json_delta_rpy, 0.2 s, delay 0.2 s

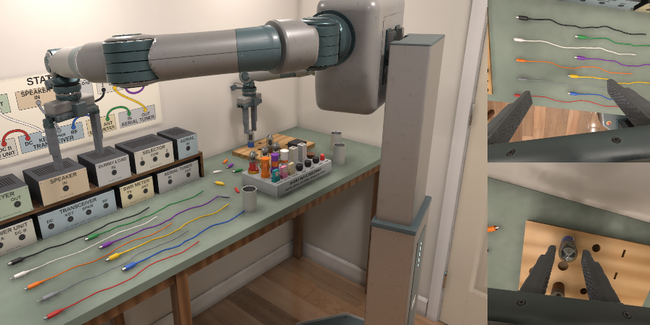R 691 -492 927, 0 0 -100, -15 -99 0, 44. L 653 501 1143, 0 0 -100, 0 -100 0, 128. Base. Camera -340 1255 1577, 49 -79 -37, -86 -51 -3

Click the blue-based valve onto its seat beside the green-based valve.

{"right": {"position": {"x": -0.1, "y": 0.3, "z": -1.6}}}
